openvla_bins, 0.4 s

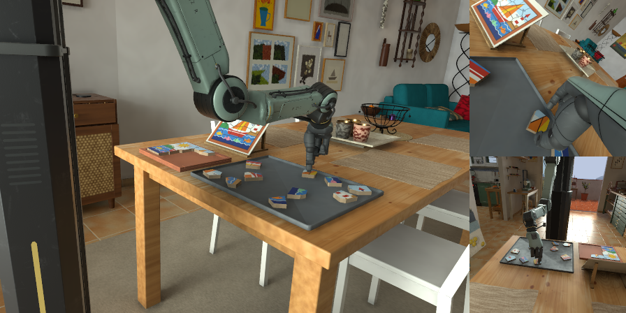R 254 22 1152, -5 96 27, 33 -24 91, 37, tips 19 18 149, 19 94 150, 8 53 89, -13 48 80. Base. Camera 371, 5 -96 -27

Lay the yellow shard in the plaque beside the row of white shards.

128 140 132 128 128 128 82 128 128 128 128 128 128 128 128 128 128 128 128 128 128 128
